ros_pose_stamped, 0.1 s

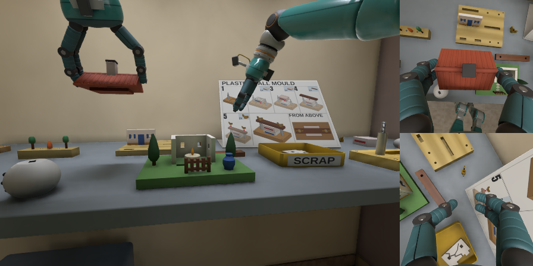R 723 16 149, 23 43 -87, 97 -15 18, 32, tips 0 -25 145, 12 24 147, -12 24 146. L 476 274 199, 45 14 -88, 39 -92 5, 102, tips 0 61 146, 12 -58 147, -12 -58 147. Base. Camera 179 21 121, 97 22 -11, 22 -98 0
right_pose: {position: {x: 0.7235, y: 0.0160, z: 0.1495}, orientation: {x: -0.721, y: -0.645, z: -0.237, w: 0.089}}
right_gripper: {position: 0.0321}
right_thumb: {thumb_x: 0.0000, thumb_y: -0.0253, thumb_z: 0.1453}
right_index: {index_x: 0.0115, index_y: 0.0238, index_z: 0.1465}
right_middle: {middle_x: -0.0115, middle_y: 0.0240, middle_z: 0.1464}
left_pose: {position: {x: 0.4761, y: 0.2743, z: 0.1991}, orientation: {x: -0.950, y: -0.198, z: -0.241, w: 0.022}}
left_gripper: {position: 0.1017}
left_thumb: {thumb_x: 0.0000, thumb_y: 0.0606, thumb_z: 0.1456}
left_index: {index_x: 0.0115, index_y: -0.0580, index_z: 0.1467}
left_middle: {middle_x: -0.0115, middle_y: -0.0585, middle_z: 0.1466}
base: {forward: 0.0000, left: 0.0000, turn_left: 0.000}

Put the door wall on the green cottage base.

right_pose: {position: {x: 0.7236, y: 0.0159, z: 0.1493}, orientation: {x: -0.721, y: -0.645, z: -0.236, w: 0.089}}
right_gripper: {position: 0.0322}
right_thumb: {thumb_x: 0.0000, thumb_y: -0.0254, thumb_z: 0.1452}
right_index: {index_x: 0.0115, index_y: 0.0239, index_z: 0.1465}
right_middle: {middle_x: -0.0115, middle_y: 0.0236, middle_z: 0.1463}
left_pose: {position: {x: 0.4762, y: 0.2740, z: 0.2002}, orientation: {x: -0.950, y: -0.198, z: -0.241, w: 0.022}}
left_gripper: {position: 0.0869}
left_thumb: {thumb_x: 0.0000, thumb_y: 0.0350, thumb_z: 0.1464}
left_index: {index_x: 0.0115, index_y: -0.0366, index_z: 0.1473}
left_middle: {middle_x: -0.0115, middle_y: -0.0381, middle_z: 0.1473}
base: {forward: 0.0048, left: -0.0069, turn_left: 0.060}
